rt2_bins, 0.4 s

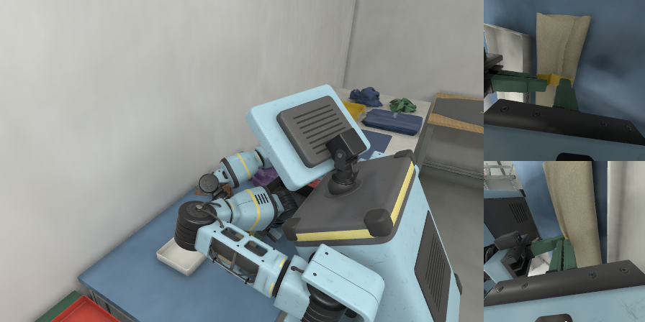R 426 -10 47, -76 1 -65, 65 0 -76, 2. L 387 -15 29, 47 1 -88, -88 1 -47, 0. Base. Camera -28 707 821, 47 -72 -50, -84 -54 -1

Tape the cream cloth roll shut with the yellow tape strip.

0 133 128 126 128 126 128 249 128 128 127 128 128 128 248 128 128 128
